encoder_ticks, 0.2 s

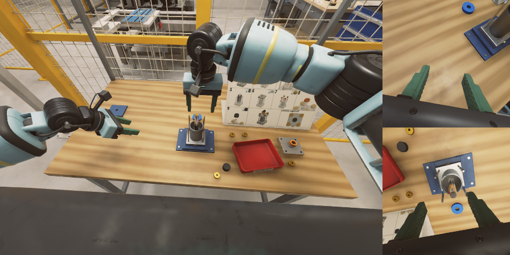R joints 109 11 -88 80 -87 93 -110, 497 -9 210, -1 -1 -100, 1 100 -1, 70. L joints 60 70 -56 122 -109 50 3, 463 254 128, 45 -46 -77, -71 -70 0, 56. Torso joints 482. Base. Camera 134 5 558, 62 3 -78, 6 -100 0
3286,2171,1043,2963,1056,3109,798,70,2736,2844,1414,3437,811,2618,2083,56,482,0,0,2048

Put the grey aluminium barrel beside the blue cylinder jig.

3251,2148,1022,2946,1024,3073,802,70,2736,2844,1414,3438,810,2618,2084,56,482,0,0,2048
